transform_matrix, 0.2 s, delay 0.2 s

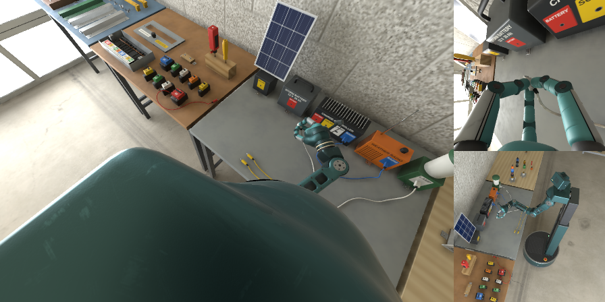R 613 74 94, 50 64 -59, -36 -46 -81, 4, tips 0 -8 150, 10 6 150, -10 6 150. Base. Head 41 64. Camera 77 41 720, 33 29 -90, 66 -75 0
matrix: 0.786 -0.364 0.499 0.613 -0.618 -0.460 0.637 0.074 -0.002 -0.810 -0.587 0.094; gripper: 0.004; thumb: 0.000 -0.008 0.150; index: 0.010 0.006 0.150; middle: -0.010 0.006 0.150
base: 0.000 0.000 0.000
head: 0.723 1.120

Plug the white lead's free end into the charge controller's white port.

matrix: 0.747 -0.391 0.538 0.634 -0.665 -0.436 0.606 0.036 -0.003 -0.811 -0.586 0.094; gripper: 0.010; thumb: 0.000 0.001 0.145; index: -0.020 -0.003 0.128; middle: 0.020 -0.004 0.128
base: -0.017 0.000 0.051
